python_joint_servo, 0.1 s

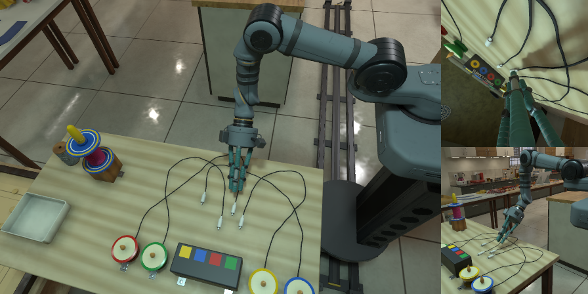R joints -6 6 69 109 69 59 -103, 527 239 55, -5 77 -64, 4 -64 -77, 20. Torso joints 826. Base. Camera 418 604 855, 20 -52 -83, -96 -26 -7
arm.servo_j([-0.097, 0.105, 1.198, 1.907, 1.199, 1.026, -1.800])
arm.gripper.move(0.020)
torso.move(0.826)
base.move(0.000, 0.000, 0.000)

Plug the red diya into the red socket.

arm.servo_j([-0.126, 0.113, 1.209, 1.923, 1.259, 1.022, -1.832])
